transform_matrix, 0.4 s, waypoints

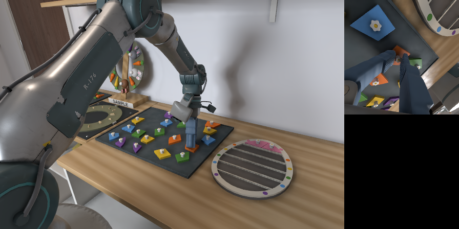R 435 405 28, -16 -31 -94, -43 -84 35, 16. Base. Camera 226 -283 496, 19 88 -43, 97 -24 -7
matrix: 0.891 -0.426 -0.161 0.435 -0.455 -0.836 -0.306 0.405 -0.004 0.346 -0.938 0.028; gripper: 0.016
base: 0.000 0.000 0.000

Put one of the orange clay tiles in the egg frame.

matrix: 0.891 -0.426 -0.159 0.435 -0.455 -0.839 -0.300 0.405 -0.006 0.339 -0.941 0.029; gripper: 0.008
